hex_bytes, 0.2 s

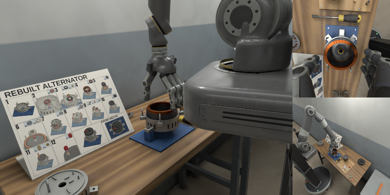R 42 285 830, 0 100 0, 73 0 -69, 134, tips 0 -80 176, 30 77 178, 0 78 178, -30 78 179. Base. Camera 433, -2 31 95, 100 7 0

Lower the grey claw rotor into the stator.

7FD8007DA8008008001E6800800800800800800800800800800800800800800800
